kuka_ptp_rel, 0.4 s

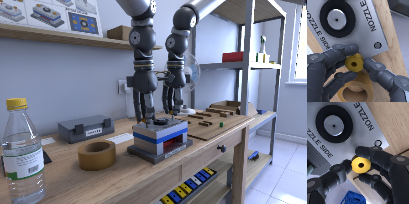R joints 119 3 -131 101 -46 19 -144, 508 -10 888, 4 2 -100, 86 -50 3, 22, tips 0 -16 144, 23 6 143, 0 23 148, -23 7 143. L joints 101 34 -107 108 -71 3 135, 509 124 886, 5 -9 -99, -86 49 -9, 22, tips 0 16 144, 23 -8 144, 0 -24 149, -23 -7 144. Torso joints 695. Base. Camera 116 492 1017, 69 -70 -15, -71 -70 -2

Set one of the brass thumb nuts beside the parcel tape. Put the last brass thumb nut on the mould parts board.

R: PTP_REL {A1 2.16, A2 8.19, A3 0.85, A4 5.61, A5 -3.89, A6 -1.18, A7 7.42}
R: GRIP(7.1)
R: SET_thumb({thumb_x 0.0, thumb_y -3.8, thumb_z 1.6})
R: SET_index({index_x 0.0, index_y 2.1, index_z 1.0})
R: SET_middle({middle_x 0.0, middle_y 5.7, middle_z 2.0})
R: SET_ring({ring_x 0.0, ring_y 2.3, ring_z 0.9})
L: PTP_REL {A1 6.56, A2 4.90, A3 -4.96, A4 4.33, A5 1.90, A6 4.48, A7 -12.89}
L: GRIP(7.7)
L: SET_thumb({thumb_x 0.0, thumb_y 4.7, thumb_z 1.5})
L: SET_index({index_x 0.0, index_y -1.8, index_z 0.7})
L: SET_middle({middle_x 0.0, middle_y -2.2, middle_z 1.1})
L: SET_ring({ring_x 0.0, ring_y -2.4, ring_z 0.8})
SET_torso({t1 -0.8})
